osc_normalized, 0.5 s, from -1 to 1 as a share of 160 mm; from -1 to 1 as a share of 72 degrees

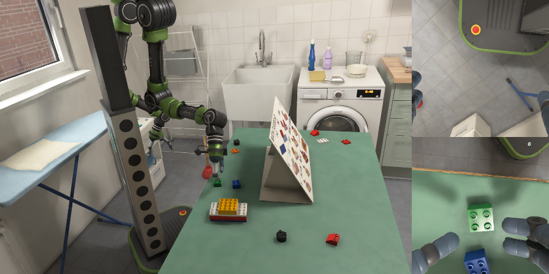R 124 -518 922, 0 0 -100, 58 81 0, 42, tips 0 -30 129, 12 29 131, -12 30 131. L 103 220 721, 4 -1 -100, -100 0 -4, 126, tips 0 75 145, 12 -74 147, -12 -74 147. Base. Camera -340 -1459 1627, 37 81 -44, 88 -46 -11

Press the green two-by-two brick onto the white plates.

[-0.002, 0.002, -0.067, 0.000, 0.001, 0.007, 0.27, 0.000, 0.000, 0.000, 0.000, 0.000, 0.000, 0.000, 0.000, 0.000, 0.000, -0.003, 0.001, 0.000, 0.000, 0.000, -1.00, 0.000, 0.000, 0.000, 0.000, 0.000, 0.000, 0.000, 0.000, 0.000, 0.000, 0.000, 0.000]
